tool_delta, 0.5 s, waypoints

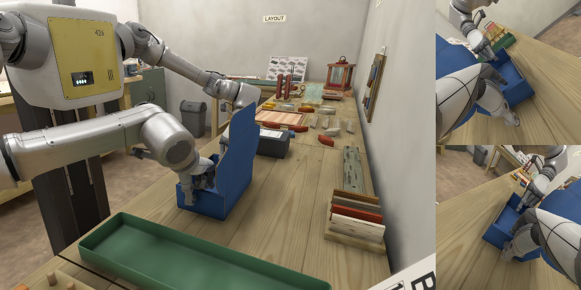R -53 363 541, 2 100 5, 42 -5 91, 0, tips 18 40 121, 19 61 123, 7 48 68, -12 46 60. L 36 363 731, -1 100 -5, 42 5 91, 58, tips 10 -1 136, 16 -104 137, 7 -46 73, -11 -45 67. Base. Camera 407, 0 37 93, 100 0 0

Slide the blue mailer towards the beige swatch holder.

R500500503500500500500t500506503i500501505m500500502r500500501 L500501504500501500514t499511498i500492497m499498510r500501505 B500500500
